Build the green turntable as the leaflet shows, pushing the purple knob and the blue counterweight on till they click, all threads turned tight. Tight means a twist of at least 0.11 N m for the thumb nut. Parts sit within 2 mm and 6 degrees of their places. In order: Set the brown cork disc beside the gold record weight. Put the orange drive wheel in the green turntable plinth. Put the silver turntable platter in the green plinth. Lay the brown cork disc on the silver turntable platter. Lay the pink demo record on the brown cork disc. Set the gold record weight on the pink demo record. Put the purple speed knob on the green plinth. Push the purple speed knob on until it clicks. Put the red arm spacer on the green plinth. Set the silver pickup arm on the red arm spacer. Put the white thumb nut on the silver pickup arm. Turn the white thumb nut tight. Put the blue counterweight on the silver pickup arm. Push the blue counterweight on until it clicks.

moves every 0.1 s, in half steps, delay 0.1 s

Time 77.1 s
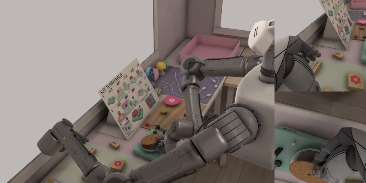C531 R509756561439533572518594472000t517543634i526558636m507560635r489546561e556684606 L430736525548586516520508402104t509510633i525388635m507387635r489387631e476703437

R501504503481500486500t499506498i499497498r500500501
R501502503478500483500t499506498r500500501
R502502501478500483500t499506498r500500501
R502500501483500486500t500503500i500498500m500499500
Rt500499500i500499500m500499500r500500499
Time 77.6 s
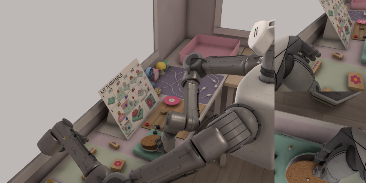C531 R509758560445553565530585456000t517543634i526559636m507560635r489546562e559682611 L430736525548586516520508402104t509510633i525388635m507387635r489387631e476703437

Ri500499500m500500499r500500499
Ri499500499m500501499
Rt500499500i500501500
Rt500499500m500502500
Rt499496500i500503500m500503500
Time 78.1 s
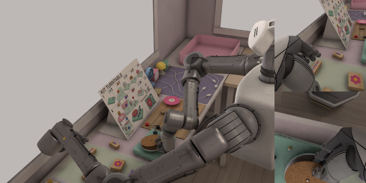C531 R509758560446555564531584455004t517541635i526560636m507562635r489546562e560682612 L430736525548586516520508402104t509510633i525388635m507387635r489387631e476703437

R502500501t500497500
Ri500503500r500499503
Ri500502500
R502498501497500495500
R503496499490498486500
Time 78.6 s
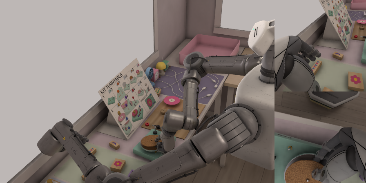C531 R509758560446555564532583455009t516538634i526563636m507564635r489545564e560682612 L430736525548586516520508402104t509510633i525388635m507387635r489387631e476703437

R503494497483496480500m500500501
R503496497482496478500
R504496495481498480500m500499500r500499503
R506496494481498481500r500499505
R508496494483500486500r500499505
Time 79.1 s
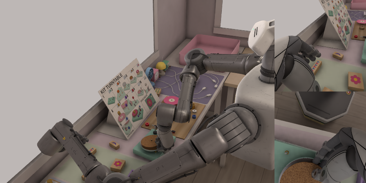C531 R510758559456573553547568444010t516538634i526564636m507564635r489544566e561678614 L430736525548586516520508402104t509510633i525388635m507387635r489387631e476703437

R511496491490500493500
R511486491495500496500r500500502
R509464492i500499500
R508462496
R505480497
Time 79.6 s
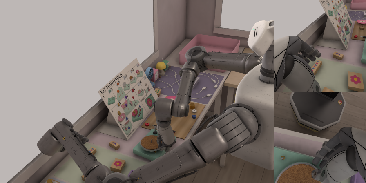C531 R512753556460579547551562440009t516538634i526563636m507563635r489543571e562676615 L430736525548586516520508402104t509510633i525388635m507387635r489387631e476703437

R503494499
hold
hold
R508490528500506500500t499497500i500503500m500503500
R514484557500512500500t499496500i500504500m500504500
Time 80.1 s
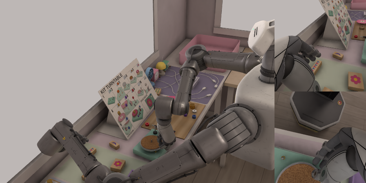C531 R512752557461579547550562439009t516538634i526563636m507564635r489543571e562674616 L430736525548586516520508402104t509510633i525388635m507387635r489387631e476703437

R521488582498516499500
R526498598498518499500
R526504606500518500500
R523506608500518500500
R524508606500518500500e565484541
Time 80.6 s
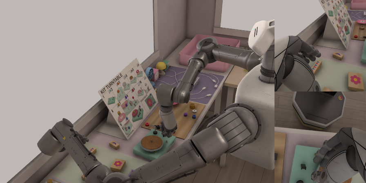C531 R518751582469579552541561432017t516534635i526567636m507567635r489543571e577671629 L430736525548586516520508402104t509510633i525388635m507387635r489387631e476703437

R526508606503516499500
R526508606501516498500
R526512606500516500500
R526512606500516500500
R526512606500516500500
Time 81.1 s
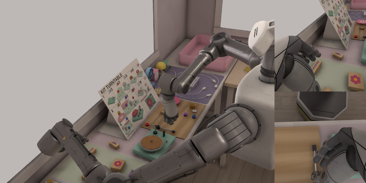C531 R525754611478580556530560426017t516534635i526567636m507567635r489543571e595667638 L430736525548586516520508402104t509510633i525388635m507387635r489387631e476703437

R524514606500516500500
R524514606502516501500
R524514604502514501500
R526516604500514500500e527496506
R525516602500516500500
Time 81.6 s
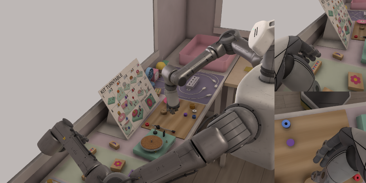C531 R531759640486580558519560422017t516534635i526567636m507567635r489543571e607667642 L430736525548586516520508402104t509510633i525388635m507387635r489387631e476703437

R521514594502514501500
R517512574502510501500
R514510550500506500500
R509504526
hold
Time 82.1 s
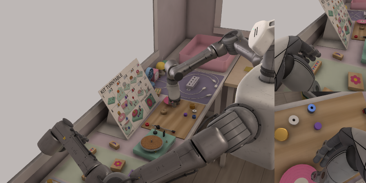C531 R536762661492580559511559420017t516534635i526567636m507567635r489543571e611668643 L430736525548586516520507402104t509510633i525388635m507387635r489387631e476703437

R501498498502500501500
R501498496
hold
R502502501
R501522503
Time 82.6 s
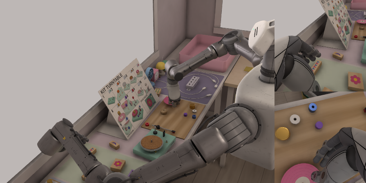C531 R536762661492580560511560421017t516534635i526567636m507567635r489543571e612668643 L430736525548586516520507402104t509510633i525388635m507387635r489387631e476703437

R500542506
R498536518
R498518527501500503500
R498502520510500503500
R500496508518500503500
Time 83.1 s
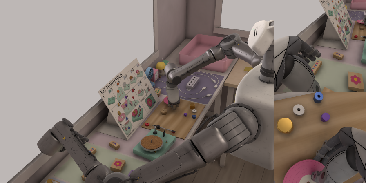C531 R535770666492579560511561421017t516534635i526567636m507567635r489543571e609673642 L430736525548586516520507402104t509510633i525388635m507387635r489387631e476703437

R503492499526500504500
R504492495532500506500
R502492492536500505500
R503492490536500505500e492506498
R503494490536500505500e493514496
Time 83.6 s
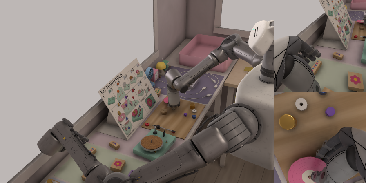C531 R535767666490560580508580441017t516534635i526567636m507567635r489543571e611673642 L430736525548586516520507402104t509510633i525388635m507387635r489387631e476703437

R502494492534500506500e489520495
R502494494530498505500e494524494
R501494496522498503500
R503496497512500502500
hold
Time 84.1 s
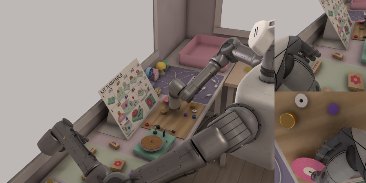C531 R535765665487537592505593464017t516534635i526567636m507567635r489543571e610677641 L430736525548586516520507402104t509510633i525388635m507387635r489387631e476703437

hold
Rt501503500i500497500m500499500
Rt501506500i500494500m500495500
Rt501506500i500494500
Rt501505500i500493500m500495500
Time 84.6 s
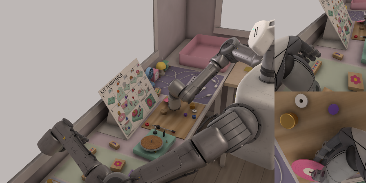C531 R536765665487536592505593464010t516538635i526563636m507565635r489543571e610678641 L430736525548586516520507402104t509510633i525388635m507387635r489387631e476703437

Rt501505500i500493500m500495500
Rt501505500m500495500
R500494500t501505500m500495500
R501476498t500503499i499496499m500499499
R501458490500498500500t501507497i498494498m500498498r500500499
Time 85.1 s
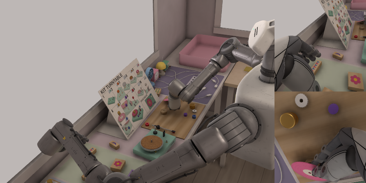C531 R535764665487536592505593464000t517542635i527557637m507559636r489543571e610678641 L430736525548586516520507402104t509510633i525388635m507387635r489387631e476703437

R495454463500492500500t501511495i498492497m499496497r500500497
R487460433500486500500t501513495i498493497
R481468412502484501500t501513496m499495498r500500497
R478472401502484501500t501512496r500500497e463494493
R478476397500484500500t501512496r500500497e455502488
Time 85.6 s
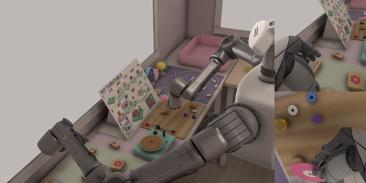C531 R532754649477536591508593465000t517543634i526556636m506559635r489544567e609673642 L430736525548586516520507402104t509510633i525388635m507387635r489387631e476703437

R478480397500484500500t501512496r500501497e454508486
R478484397500484500500t501512496r500501497
R478486397500484500500t501512496r500501497
R478488395500484500500t501512496r500501497
R478488397500484500500t501512496
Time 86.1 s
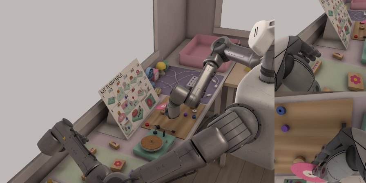C531 R524750621463536586514593467000t517543634i526556636m506559635r489545562e597675638 L430736525548586516520507402104t509510633i525388635m507387635r489387631e476703437

R476490396500486500500t500512496r500501498
R476492394500486500500t500512496r500501499
R478494395502484501500t500512496
R478498395499484502500t500512496
R478500397499484502500t500512496
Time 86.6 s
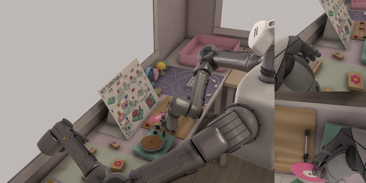C531 R517748592451535580518594470000t517543634i526556636m506559635r489546560e579680628 L430736525548586516520507402104t509510633i525388635m507387635r489387631e476703437

R479504399500484500500t500512496m500496498
R478510401500486500500t500512496
R480516408500486500500t500512496
R486520429500490500500t500512496
R491518453499494502500t500512496
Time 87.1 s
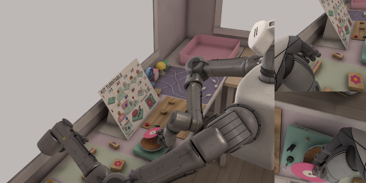C531 R510751565441535573522594473000t517543634i526556636m507559635r489546560e562687612 L430736525548586516520508402104t509510633i525388635m507387635r489387631e476703437

R498510479t500512496
R502504494t500512496
Rt500511496
Rt500511496
Rt499511496
R504498501497502503500t499509497i498494498m500497499
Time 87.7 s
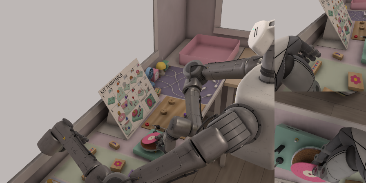C531 R509753561440535572522594473000t517543634i526556636m507559635r489546560e559690607 L430736525548586516520508402104t509510633i525388635m507387635r489387631e476703437

R504500501496502505500t499508497
R504502501498502508500t499508498i498495498m500498499
R504502501498502508500t499507498r500500501
R504502501496504507500t499507498
R502500501495504509500t499507498i499495499r500500502
